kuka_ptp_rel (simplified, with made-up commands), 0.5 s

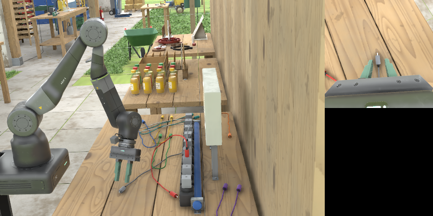R joints -10 51 111 -38 38 154, 432 -73 48, -15 -42 -90, -94 34 0, 33. Torso joints 503. Base. Camera 742 -1509 794, -9 95 -31, 100 7 -7

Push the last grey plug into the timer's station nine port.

PTP_REL {A1 1.08, A2 3.93, A3 0.29, A4 -5.35, A5 -3.62, A6 4.67}
